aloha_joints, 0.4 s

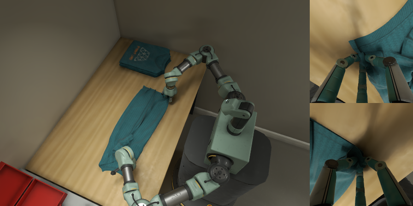R joints 98 55 -104 118 -119 98 35, 430 -272 16, -1 0 -100, -100 5 1, 7, tips 0 -19 144, 8 -1 146, -8 -1 146. L joints 95 51 -100 105 -120 99 21, 485 277 16, 1 0 -100, 100 -4 1, 6, tips 0 17 145, 9 -1 147, -7 0 147. Torso joints 266. Base. Camera 184 553 1297, 22 -50 -84, -93 -37 -3
[1.655, 0.891, -1.748, 1.836, -2.090, 1.734, 0.363, 0.04, 0.000, 0.017, 0.145, 0.009, -0.001, 0.147, -0.007, 0.000, 0.147, 1.707, 0.963, -1.811, 2.052, -2.079, 1.706, 0.607, 0.05, 0.000, -0.019, 0.144, 0.008, -0.001, 0.146, -0.008, -0.001, 0.146, 0.266, 0.000, 0.000, 0.000]

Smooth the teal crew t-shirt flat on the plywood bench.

[1.703, 0.910, -1.735, 1.875, -2.092, 1.763, 0.368, 0.24, 0.000, -0.008, 0.130, -0.028, 0.017, 0.113, 0.029, 0.017, 0.113, 1.760, 0.984, -1.794, 2.090, -2.081, 1.740, 0.603, 0.20, 0.000, 0.003, 0.131, -0.028, -0.016, 0.114, 0.028, -0.016, 0.113, 0.266, 0.000, 0.000, 0.000]
